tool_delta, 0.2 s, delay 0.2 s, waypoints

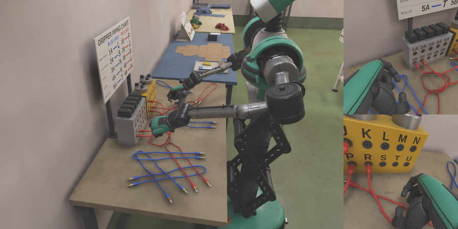R 6 773 1373, -23 94 -25, -73 0 69, 12, tips 17 28 106, 18 66 108, 7 44 74, -10 40 66, -21 39 60. L -38 638 900, 9 87 49, 98 1 -20, 13, tips 18 -27 106, 17 -67 108, 6 -43 74, -10 -40 66, -22 -39 59. Base. Camera 818, 0 53 85, 100 0 0

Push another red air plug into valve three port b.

R497500510500500500499t501499500i500500500m500500500r500500499l500500500 L500500500500500500501t500500500i500500500m500500499r500500500l500500500 B500500500
